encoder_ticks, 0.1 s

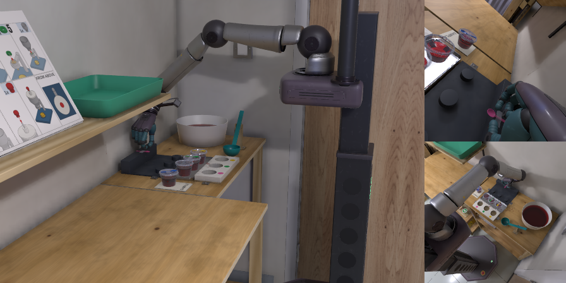R joints 2 87 -11 45 -121 -65 55, 662 59 55, 0 5 -100, 4 100 5, 9, tips 18 30 106, 18 64 108, 7 44 74, -10 40 66, -22 39 59. Torso joints 856. Base. Camera -175 1931 644, 29 -92 -26, -96 -30 0
2065,3035,1920,2558,670,1307,2677,9,18,30,106,18,64,108,7,44,74,-10,40,66,-22,39,59,856,0,0,2048

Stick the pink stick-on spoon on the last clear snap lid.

2065,3037,1921,2556,671,1307,2679,9,18,30,106,18,64,108,7,44,74,-10,40,66,-21,39,59,856,0,0,2048
